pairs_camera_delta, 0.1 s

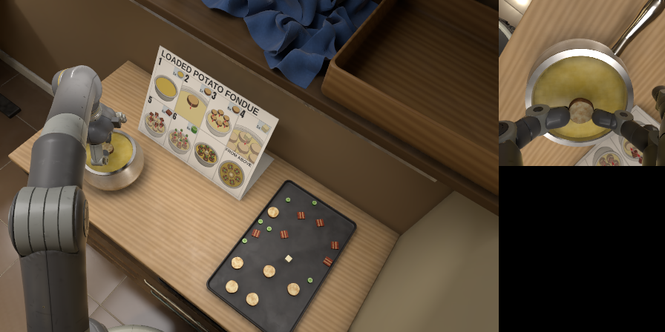R -409 -53 1152, -8 45 89, 1 -89 45, 26, tips 0 -27 158, 30 101 174, 0 22 160, -30 101 174. Base. Camera 1923, 8 -49 -87

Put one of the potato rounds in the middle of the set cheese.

position x=-1 y=+6 z=+12 rotation rx=+0.1 ry=+0.0 rz=+0.0 grip=-15 thumb thumb_x=+0 thumb_y=+3 thumb_z=-2 index index_x=+0 index_y=+0 index_z=-1 middle middle_x=+0 middle_y=-4 middle_z=-2 ring ring_x=+0 ring_y=+0 ring_z=-1 | base forward=+0 left=+0 turn_left=+0.0
